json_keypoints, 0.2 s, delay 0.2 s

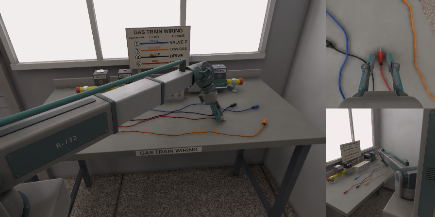R 511 -695 25, -22 -38 -90, -87 50 0, 32. Base. Camera -258 -321 558, 85 -13 -51, -17 -99 -3
{"arm": {"points": [537.9, -649.2, 133.2, 533.6, -707.7, 25.4, 488.9, -681.9, 25.5]}, "base": [0.0, 0.0, 0.000]}

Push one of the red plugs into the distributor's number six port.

{"arm": {"points": [537.9, -649.0, 129.6, 520.0, -699.6, 21.8, 502.7, -689.6, 21.9]}, "base": [0.0, 0.1, 0.000]}
